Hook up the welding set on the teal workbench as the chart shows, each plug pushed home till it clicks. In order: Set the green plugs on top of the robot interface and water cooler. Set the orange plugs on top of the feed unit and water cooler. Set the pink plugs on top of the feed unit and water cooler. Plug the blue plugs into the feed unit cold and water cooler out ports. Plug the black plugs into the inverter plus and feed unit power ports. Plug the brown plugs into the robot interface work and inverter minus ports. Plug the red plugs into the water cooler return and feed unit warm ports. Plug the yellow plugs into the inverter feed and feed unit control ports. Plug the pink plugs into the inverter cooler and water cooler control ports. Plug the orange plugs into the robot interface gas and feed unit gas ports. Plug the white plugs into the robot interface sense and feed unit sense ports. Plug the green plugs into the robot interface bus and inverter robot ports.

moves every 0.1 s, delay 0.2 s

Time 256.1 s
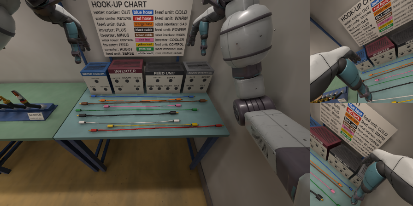C543 R551546405501600500479500598119t521486652i530630654m506630655e597582328 L418540377500600501521501402119t522514652i530370654m506370654e353539277

hold
R500496500 L500497500e502503502
R500489499e501489499 L500489499e506504505
R500480499501500500500e502480497 L500479499501500500500e509500506
R501472499e502473496 L501472498e511494506
R501468498501500500500e501469497 L501468498501500501500e513490506
R501472498e501472495 L500472499e511487503
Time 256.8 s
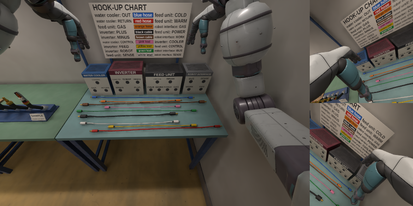C543 R551544407501600501479500598119t521486652i530630654m506630655e597582330 L418539379501600502521502402119t522514652i530370654m506370654e355545280

R500476499e501474494 L501476500e509485500
R499479500e501475493 L500479500e508485498
R499479500501500501500e501476492 L500479500e508484497
R500480500e500477491 L500481499e509485496
R501480500500500500500e500475490 L500481499e510486495
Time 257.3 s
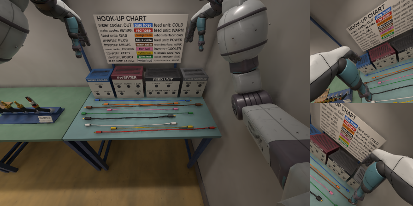C543 R550543413500600501479499598119t521486652i530630654m506630655e595580334 L417538385500600502521502402119t522514652i530370654m506370654e359552288

R500482500e500474489 L501483500e512487495
R499490501499500500500e500479486 L500491502e513491493
R499502503e500487486 L499501503499500500500e513498493
R499508503499500499500e500497492 L499508504498500500500e510506498
R500508502 L500509503
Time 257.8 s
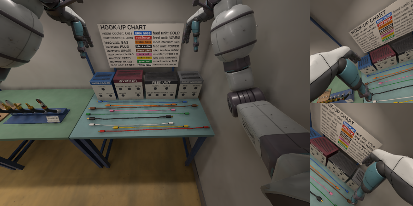C543 R547548424500600501479499598119t521486652i530630654m506630655e593581340 L414543396500600502521502402119t522514652i530370654m506370654e362558296

hold
hold
L500494498501500500500
R500500498
R499502500
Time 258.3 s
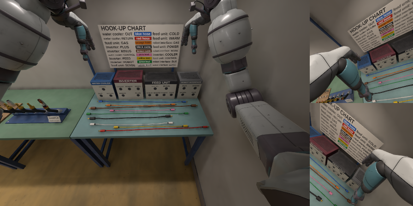C543 R547552426501600500479500598119t521486652i530630654m506630655e593581338 L414547398500600500521500402119t522514652i530370654m506370654e365561297

R497507502
R495515503501499499500e496511497
R492521504501498498500e493516495
R490527504501498498500e493520494
R489532503502498498500e493524491
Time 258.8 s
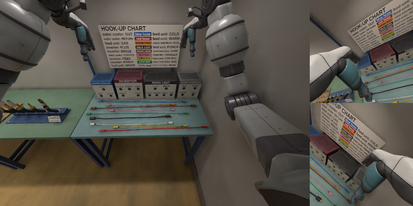C543 R546556427502600500479500598119t521486652i530630654m506630655e592584338 L414547398500600500521500402119t522514652i530370654m506370654e365561297

R488540502502498497500e492530488
R487543502503497497500e490531486
R486548501503497497500e490534483
R486551499503497496500e490536480
R485552496503496496500e489537477
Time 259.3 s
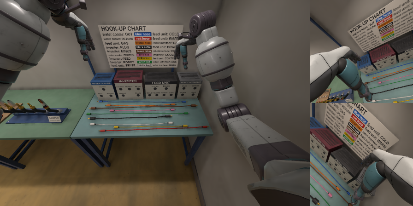C543 R539578429507600504473497596119t521486652i530630654m506630655e587598332 L414547398500600501521500402119t522514652i530370654m506370654e365561297

R486552493504496496500e489537475
R487553491504496496500e490537472
R488552489503497496500e490536471
R489549488503497496500e490533470
R491547486503497496500e491531469
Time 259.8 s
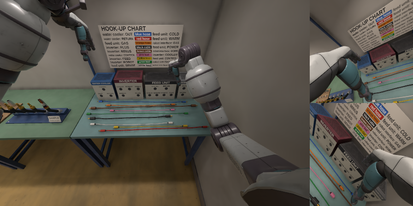C543 R532606426513598511466494594119t521486652i530630654m506630655e582618319 L414547398500600500521500402119t522514652i530370654m506370654e365561297

R492544485503497496500e491528469
R493539485503497496500e492525470
R494534485502498496500e493521473
R496531486502498497500e494518475
R496525488502498497500e495516478
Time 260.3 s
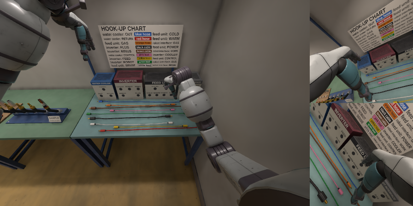C543 R528630418520597517461492592119t521486652i530630654m506630655e577635303 L414547398500600501521501402119t522514652i530370654m506370654e365561297

R497520490e496512483
R499514493501499498500e497508487
R499508496
R499503498
hold
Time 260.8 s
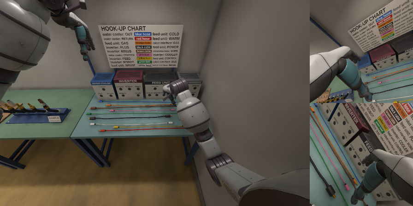C543 R527641413523595520458491590119t521486652i530630654m506630655e574642292 L414547398500600501521501402119t522514652i530370654m506370654e365561297

hold
R500500500
hold
B501502497
B504506491
B508512482
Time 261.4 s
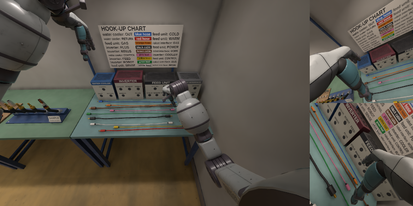C543 R526642412523595520458491590119t521486652i530630654m506630655e574643291 L414547398500600501521501402119t522514652i530370654m506370654e365561297

B512518473
B515524464
B518528458
B520531453
B522533450
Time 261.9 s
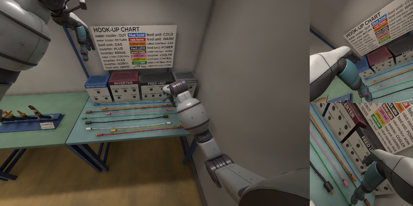C543 R526642412523595520458491590119t521486652i530630654m506630655e574643291 L414547398500600501521501402119t522514652i530370654m506370654e364561297

B523534447
B523534447
L500501501 B522533449
B521530453
B519527457
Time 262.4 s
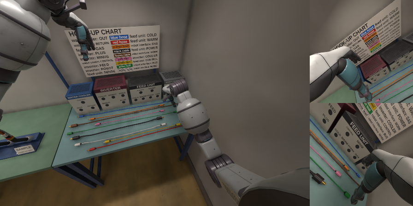C543 R526641412523595520458491590119t521486652i530630654m506630655e574643290 L414547398500600501521501402119t522514652i530370654m506370654e364561301

B515524463
B512519471
B508513480
B505507489
hold
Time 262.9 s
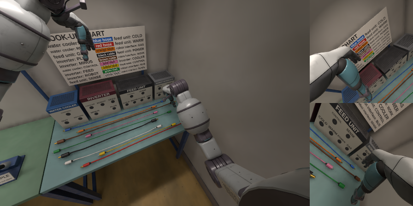C543 R527642412523595520458491590119t521486652i530630654m506630655e575643291 L414547398500600500521500402119t522514652i530370654m506370654e365561297

hold
hold
hold
hold
hold
